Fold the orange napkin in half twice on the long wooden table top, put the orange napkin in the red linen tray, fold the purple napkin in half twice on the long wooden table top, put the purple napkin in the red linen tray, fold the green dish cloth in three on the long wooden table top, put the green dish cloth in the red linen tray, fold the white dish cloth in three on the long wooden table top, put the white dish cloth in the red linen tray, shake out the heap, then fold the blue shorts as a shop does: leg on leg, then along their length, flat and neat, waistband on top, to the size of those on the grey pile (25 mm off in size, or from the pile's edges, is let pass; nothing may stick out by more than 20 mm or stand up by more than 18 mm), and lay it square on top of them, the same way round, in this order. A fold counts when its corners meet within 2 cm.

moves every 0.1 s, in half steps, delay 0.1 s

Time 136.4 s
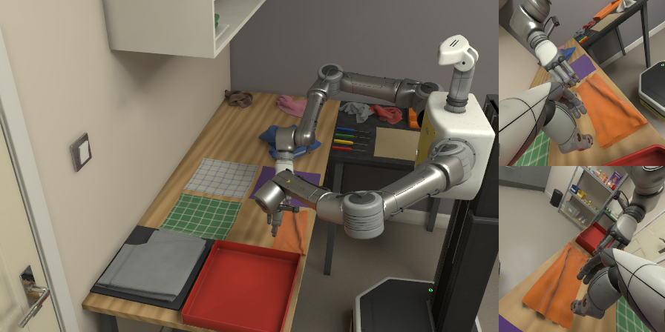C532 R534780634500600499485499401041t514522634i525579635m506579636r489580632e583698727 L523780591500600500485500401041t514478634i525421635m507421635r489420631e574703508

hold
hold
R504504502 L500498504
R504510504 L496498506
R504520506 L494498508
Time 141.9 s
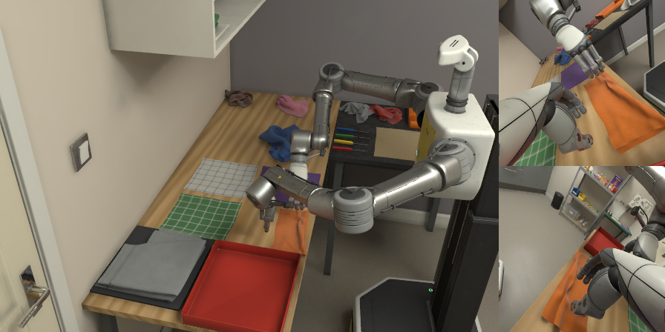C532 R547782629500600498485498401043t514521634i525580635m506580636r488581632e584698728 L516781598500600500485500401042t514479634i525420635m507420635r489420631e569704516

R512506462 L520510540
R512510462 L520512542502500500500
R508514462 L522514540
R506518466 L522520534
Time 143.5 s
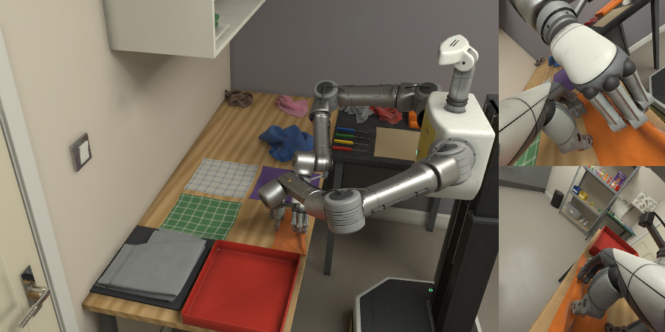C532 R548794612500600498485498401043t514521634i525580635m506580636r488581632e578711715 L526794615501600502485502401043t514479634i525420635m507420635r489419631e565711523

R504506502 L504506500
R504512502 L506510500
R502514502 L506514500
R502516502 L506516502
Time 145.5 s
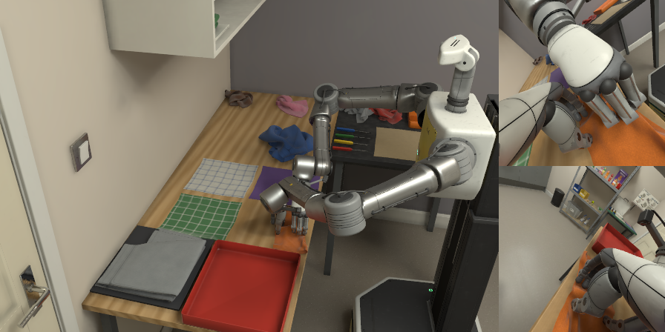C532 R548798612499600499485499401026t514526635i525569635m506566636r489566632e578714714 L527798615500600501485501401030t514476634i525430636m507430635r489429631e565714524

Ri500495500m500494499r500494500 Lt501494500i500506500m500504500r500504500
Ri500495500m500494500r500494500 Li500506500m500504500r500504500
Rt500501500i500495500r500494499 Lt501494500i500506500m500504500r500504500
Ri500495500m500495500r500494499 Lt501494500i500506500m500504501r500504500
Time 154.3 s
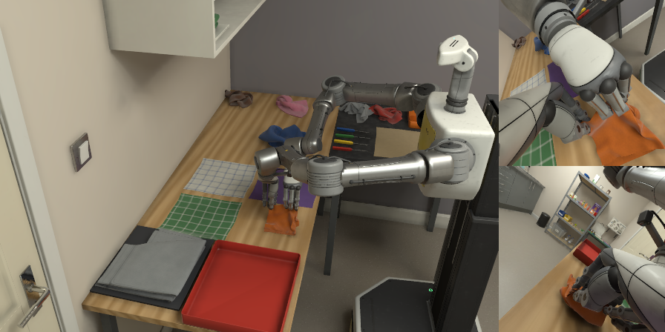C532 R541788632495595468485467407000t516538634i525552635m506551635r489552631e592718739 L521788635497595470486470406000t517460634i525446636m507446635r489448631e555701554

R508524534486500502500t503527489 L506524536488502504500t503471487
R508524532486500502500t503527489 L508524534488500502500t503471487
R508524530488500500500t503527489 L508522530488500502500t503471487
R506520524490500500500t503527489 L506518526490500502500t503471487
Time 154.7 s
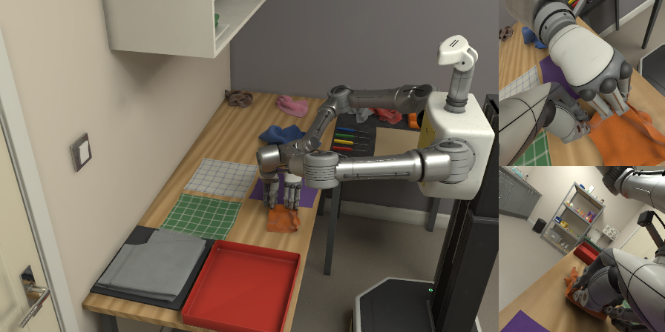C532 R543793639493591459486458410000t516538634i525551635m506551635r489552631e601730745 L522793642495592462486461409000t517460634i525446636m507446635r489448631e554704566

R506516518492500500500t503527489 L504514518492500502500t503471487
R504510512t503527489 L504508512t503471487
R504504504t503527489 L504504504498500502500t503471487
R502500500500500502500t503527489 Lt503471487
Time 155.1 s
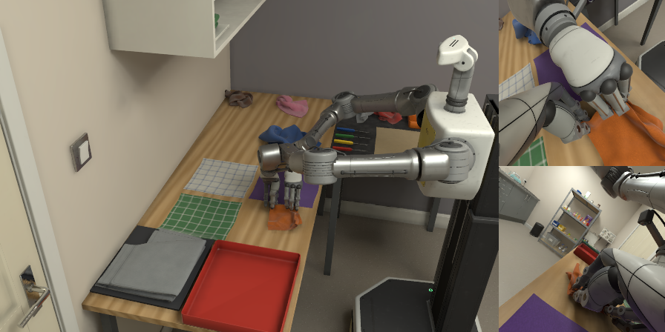C532 R543796642493589455486455412000t516538634i525552635m506551635r489552631e605736747 L522796645494590458486457411000t517460634i525446636m507446635r489448631e554705571

Rt503527489 L502498498t503471487
R502498498500500500500t503527489 Lt503471487
Rt503527489 Lt503471487
Rt503527489 Lt503471487
Rt503527489 L502498496t503471487e500498506
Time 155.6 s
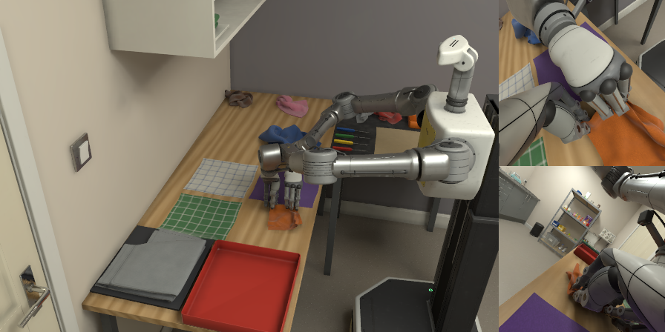C532 R543796642493589455486454412000t516538634i525552635m506551635r489552631e606736747 L522796645494590458486457411000t517460634i525446636m507446635r489448631e554705571

Rt503527489 Lt503471487
Rt503527489 Lt503471487
Rt503527489 Lt503471487
Rt503527489 Lt503471487
Rt503527489 Lt503471487
R502494496502500500500t503527489e490492494 L500494496502500500500t503471487
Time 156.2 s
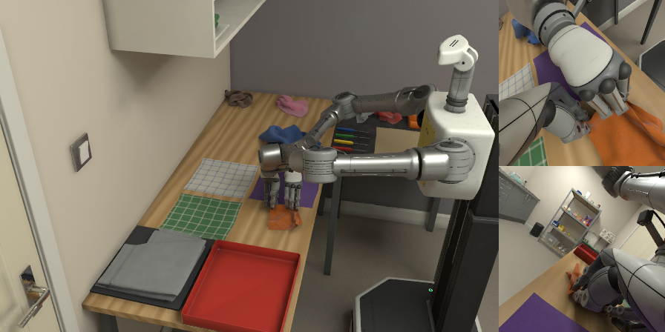C532 R543796642493589455486454412000t516538634i525552635m506551635r489552631e605736747 L522796645494590458486457411000t517460634i525446636m507446635r489448631e554704571

R502488494504500500500t503527489e484476496 L500488494506500500500t503471487
R502480490508500498500t503527489e478464494 L500480490508500500500t503471487
R502472488512500498500t503527489 L500472486512500498500t503471487
R500466488516500498500t503527489 L500464488514500498500t503471487
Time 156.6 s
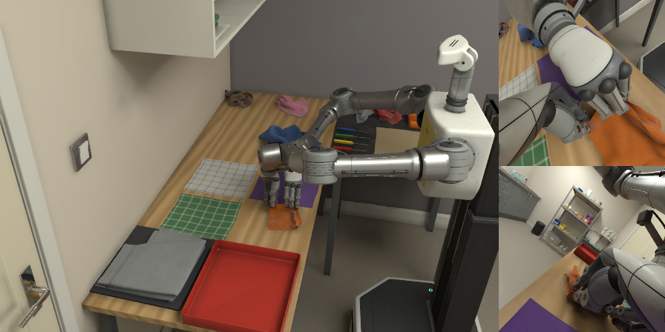C532 R543792641494591460486459410000t516538634i525551635m506551635r489552631e601728746 L522792644495593463486463408000t517460634i525446636m507446635r489448631e554703566

R500460490516500498500t503527489 L500462486516500498500t503471487
R502458490516500498500t503527489 L500458490516500498500t503471487
R502458492516500498500t503527489 L500458490516500496500t503471487
R502456494518500498500t503527489 L500458494516500496500t503471487
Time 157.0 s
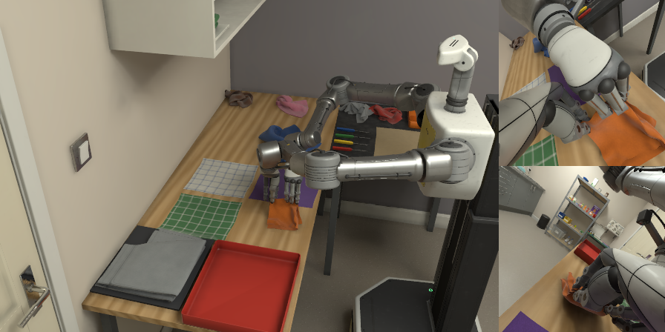C532 R543784639496595471485470406000t516538634i525552635m506551635r489552631e596714744 L522784642496596474485474405000t517460634i525446636m507446635r489448631e555701557

R504456496518500498500t503527489e478434482 L502458494516500496500t503471487
R502456496516500498500t503527489 L502456496516500498500t503471487
R502454498516500498500t503527489 L502454498518500498500t503471487
R504454500516500498500t503527489e492476492 L502456500518500496500t503471487e504494478
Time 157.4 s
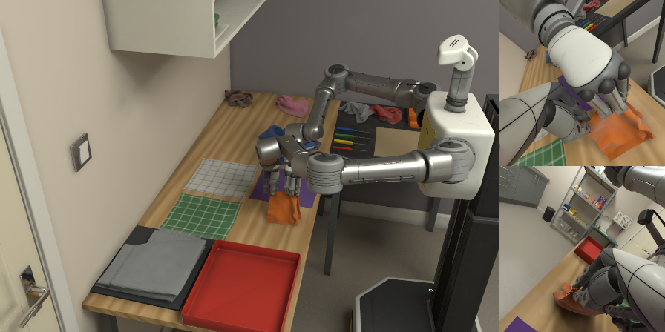C532 R543775639497598483485482403000t516538634i525552635m506551635r489552631e592701741 L522775642498599486485486402000t517460634i525446636m507446635r489448631e556699550

R504454502516500498500t503527489e490450484 L502456502516500496500t503471487
R504456504516500498500t503527489e490442482 L502454504516500498500t503471487
R502458504516500498500t503527489e494452486 L502458504514500498500t503471487
R504466504512500498500t503527489e494470486 L502468504512498498500t503471487
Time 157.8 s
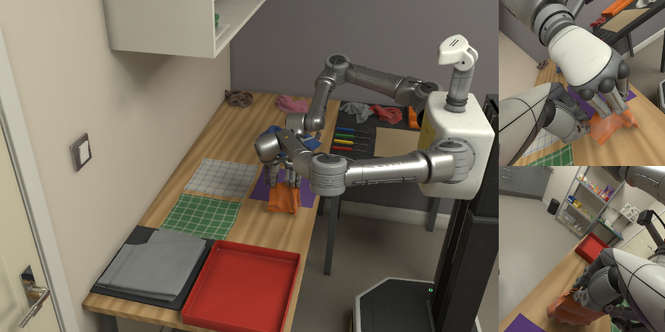C532 R543767641499600494485494401000t516538634i525552635m506551635r489552631e591690739 L522766643500600497485497401000t517460634i525446636m507446635r489448631e557697545

R504474502508500498500t503527489e496478490 L502476504508500498500t503471487
R504484502506500498500t503527489e496490492 L502484502504500498500t503471487
Rt503527489 Lt503471487
Rt503527489 Lt503471487
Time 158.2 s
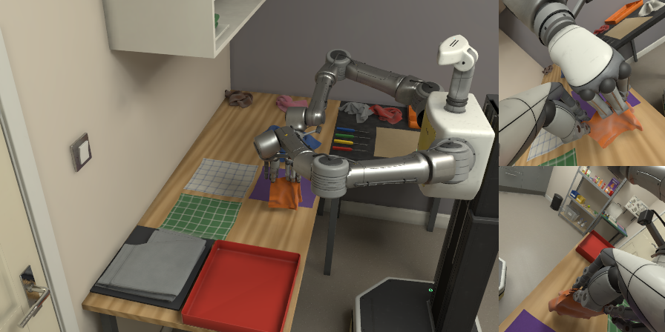C532 R543763642500600499485499401000t516538634i525552635m506551635r489552631e591687738 L522763644501600501485501401000t517460634i525446636m507446635r489448631e557696544

Rt503527489 Lt503471487
Rt503527489 Lt503471487
Rt503527489 Lt503471487
Rt503527489 Lt503471487
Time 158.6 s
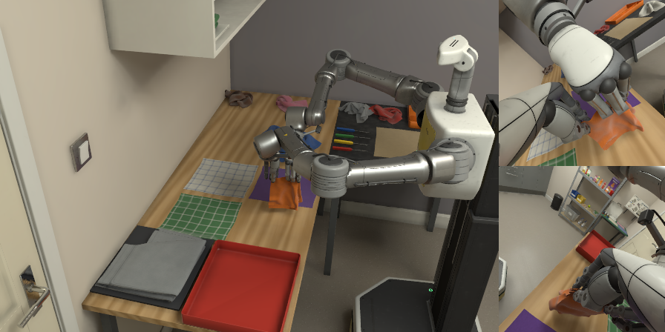C532 R543763641500600498485499401000t516538634i525552635m506551635r489552631e591687738 L522763644501600501485501401000t517460634i525446636m507446635r489448631e557696544

Rt503527489 Lt503471487
Rt503527489 Lt503471487
Rt503527489 Lt503471487
Rt503527489 Lt503471487
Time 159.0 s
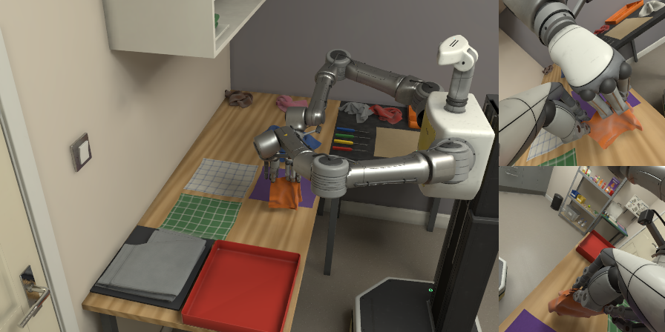C532 R543763641500600498485499401000t516538634i525552635m506551635r489552631e591687738 L522763644501600501485501401000t517460634i525446636m507446635r489448631e557696544

Rt503527489 Lt503471487
Rt503527489 Lt503471487
Rt503527489 Lt503471487
Rt503527489 Lt503471487
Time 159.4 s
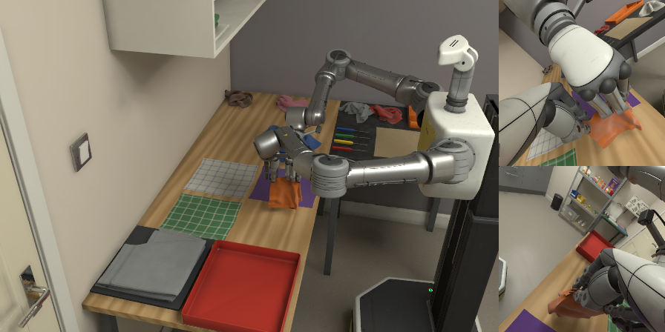C532 R543763641500600498485499401000t516538634i525552635m506551635r489552631e591687738 L522763644501600501485501401000t517460634i525446636m507446635r489448631e557696544

Rt503527489 Lt503471487
Rt503527489 Lt503471487
Rt503527489 Lt503471487
Rt503527489 Lt503471487
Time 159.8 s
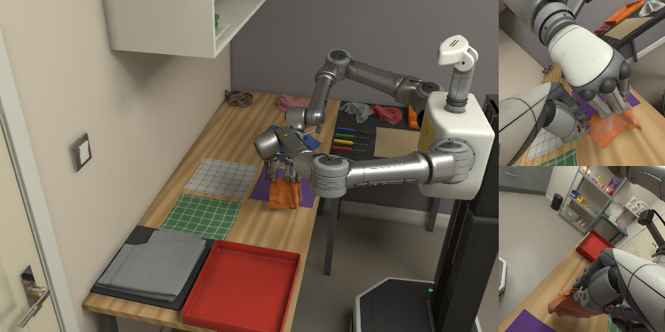C532 R543763641500600498485499401000t516538634i525552635m506551635r489552631e591687738 L522763644501600501485501401000t517460634i525446636m507446635r489448631e557696544

Rt503527489 Lt503471487
Rt503527489 Lt503471487
Rt503527489 Lt503471487
R502498500502500500500t503527489 L502498500504500500500t503471487
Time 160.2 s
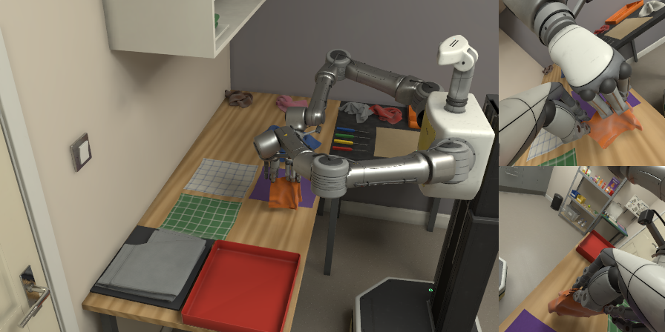C532 R543763642500600498485499401000t516538634i525552635m506551635r489552631e591687738 L522763644501600501485501401000t517460634i525446636m507446635r489448631e557696544

R502498498506500500500t503527489 L500498498506500500500t503471487
R502500496510500500500t503527489 L500500496510500500500t503471487
R502502496512502498500t503527489 L502500494512500498500t503471487
R502504494514500498500t503527489 L502504494514500498500t503471487
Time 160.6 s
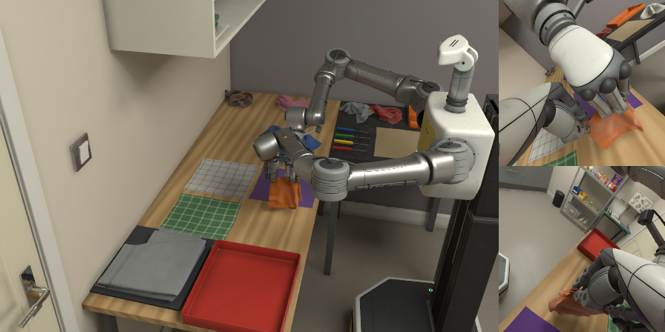C532 R543763641501600504484504401000t516538634i525552635m506551635r489552631e589685735 L522763644502600507485507401000t517460634i525446636m507446635r489448631e558699541

R502506492516500498500t503527489 L502506494518500498500t503471487
R502508490518500498500t503527489 L502510492518500498500t503471487
R502510488518500498500t503527489 L500512490518500498500t503471487
R502510488518500498500t503527489 L500512490518500496500t503471487
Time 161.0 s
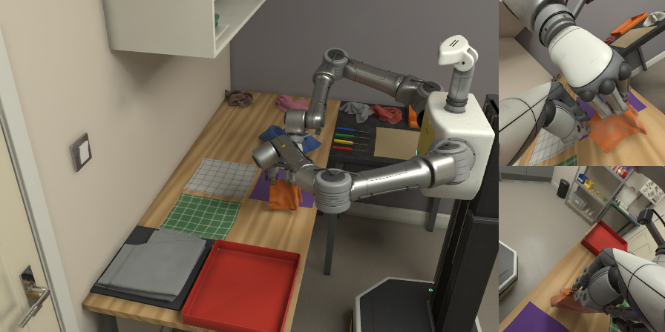C532 R543765640503599517485517403000t516538634i525552635m506551635r489552631e585683728 L522765643503598520486520403000t517460634i525446636m507446635r489448631e560706536

R502512488518500498500t503527489 L502512488518500496500t503471487
R500514484516500498500t503527489 L500514484516500498500t503471487
R500516480516500498500t503527489 L498518478516500498500t503471487
R498520470516500500500t503527489 L498522470514500498500t503471487
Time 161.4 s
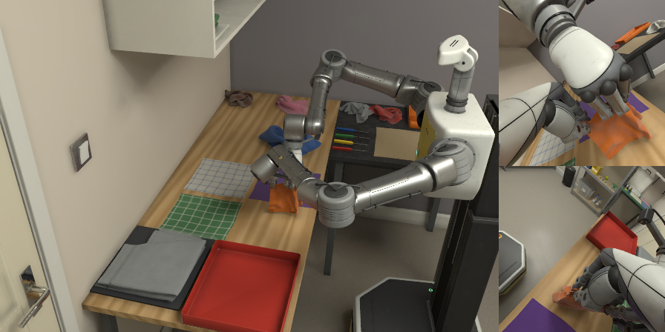C532 R542769637505596528485529405000t517538634i525552635m506551635r489552631e581682719 L521769640505595532486532406000t517460634i525445636m507446635r489448631e562715531

R498524462514500500500t503527489e476506436 L498526462514500498500t503471487
R498526458514500498500t503527489e476510430 L496528458514500498500t503471487
R498528458514500498500t503527489e478514428 L496528458514500498500t503471487
R496526460510500500500t503527489 L496528462510500500500t503471487
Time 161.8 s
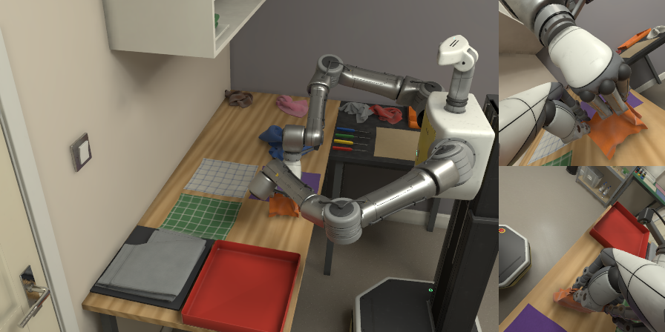C532 R541775629507592539486539409000t517538634i525552635m506551635r489552631e576683705 L520774632507591541487542410000t517460634i525445636m507446635r489448631e567724524

R496526464t503527489 L498528466506500500500t503471487
R498526468t503527489 L498526468t503471487e508518494
R500528470500500500500t503527489 L498526470t503471487
R498528468t503527489 L498528470t503471487
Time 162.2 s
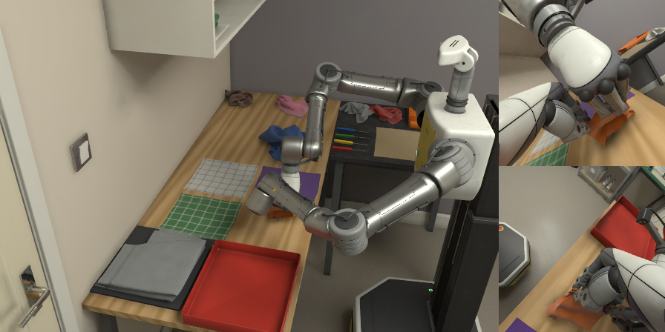C532 R540780622507591541486542410000t517538634i525552635m506551635r489552631e574688696 L519780624507590544487544411000t517460634i525445636m507446635r489448631e570728521

R498528468500500502500t503527489 L496528470t503471487
R498526468500500502500t503527489 L496526468502502500500t503471487
R498524468t503527489 L498526468t503471487
R498524466t503527489 L498524468500500500500t503471487
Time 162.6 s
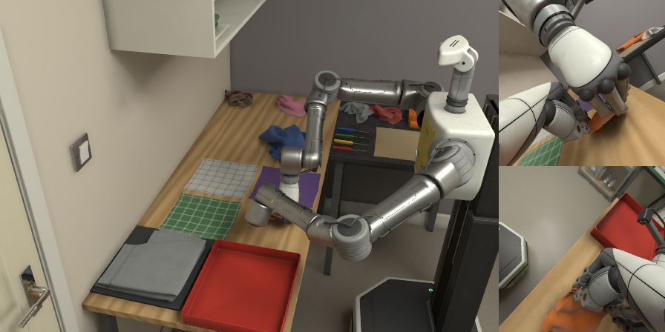C532 R539787615507591542486542411000t517538634i525552635m506551635r489552631e572693688 L518787617507589545486545412000t517460634i525445636m507446635r489448631e573733519

R498524466t503527489 L498524468t503471487
R498524466t503527489 L498522468t503471487
R498522464t503527489e500524456 L498524466t503471487e504510500
R498520466t503527489 L496520468t503471487e502506502
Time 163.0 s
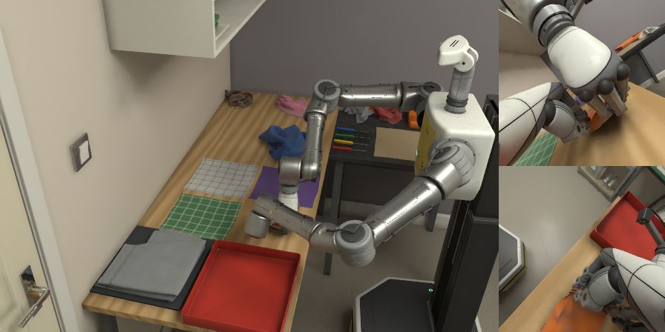C532 R538792607507591542486542410000t517538634i525552635m506551635r489552631e572698680 L517792610507589545487545412000t517460634i525445636m507446635r489448631e575735517

R498518470500500502500t503527489 L498518470t503471487
R498514478t503527489 L500514478t503471487
R500510484t503527489 L500510484t503471487
R502504492t503527489 L500504492t503471487
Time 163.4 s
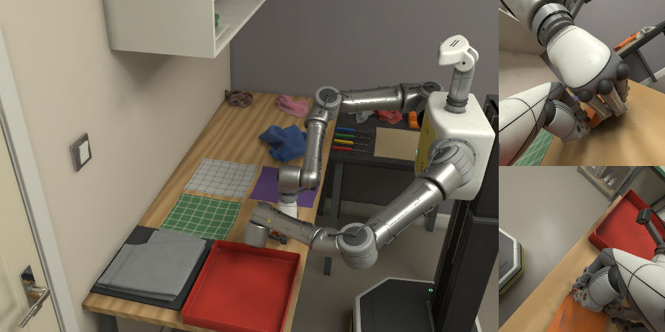C532 R537796602507590542486543411000t517538634i525552635m506551635r489552631e572702674 L516796605507589545487545412000t517460634i525446636m507446635r489448631e576736517

Rt503527489 Lt503471487
Rt503527489 Lt503471487
Rt503527489 Lt503471487
Rt503527489 Lt503471487
Rt503527489 Lt503471487
Rt503527489 L502496502t503471487
Rt503527489 L502496504t503471487
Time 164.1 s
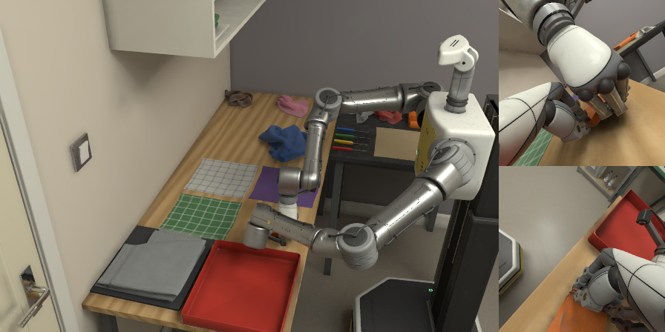C532 R537796601506591542486542411000t517538634i525552635m506551635r489552631e572702674 L516796604507589545487545412000t517460634i525446636m507446635r489448631e576737516

Rt503527489 Lt503471487
Rt503527489 Lt503471487
Rt503527489 Lt503471487
Rt503527489 Lt503471487
Rt503525490i495486494m500493496r500501500 Lt503473489i496517492m499507496r500499500
R502496502t501513495i498498498m501503499r500508501 L502496502t501486494i499505497m500498498r500491501
R502494502t499497499i499514501m501514500r500519502 L502494502t499504499i501486501m500486500r500481502
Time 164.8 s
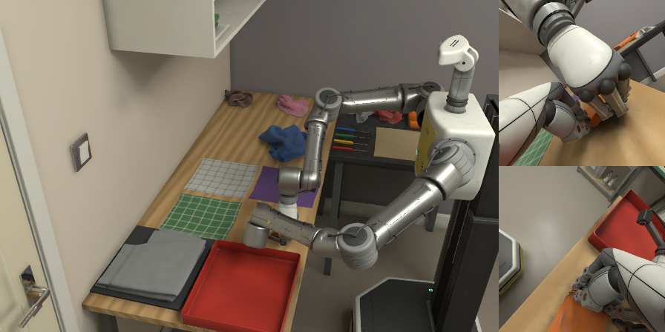C532 R537796601507591542486542411000t517538634i528550634m506552635r489553631e572702674 L516796605507589545487545412000t517460634i525445636m507446635r489448631e576737517

R502492502t498488500i499522501m500517500r500521500 L502492502t498514500i500481500m500485500r500479500
R502492500t497485501i500521500m500520500 L502492502t497517501i499480499m499482500
R502492500i499514499m500512500 L502490502t498512501i499490499m500490500r500493499
R504492502t499497501i499505500 Lt499504500
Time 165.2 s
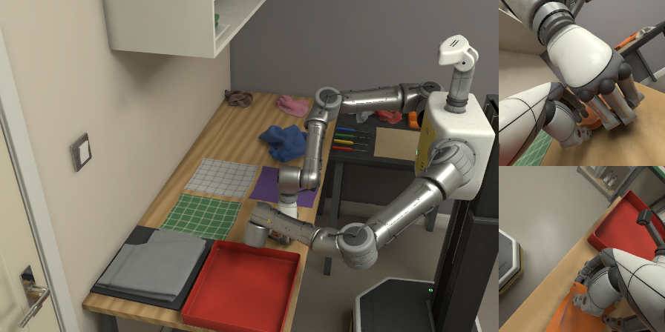C532 R537795601506591542486542411029t515528634i526573635m506572635r488574632e572701674 L516795605507589545487545412030t515472634i525426635m506427635r489426631e576736516

Ri499500500 L502494500
R502494502 L504494500
hold
hold
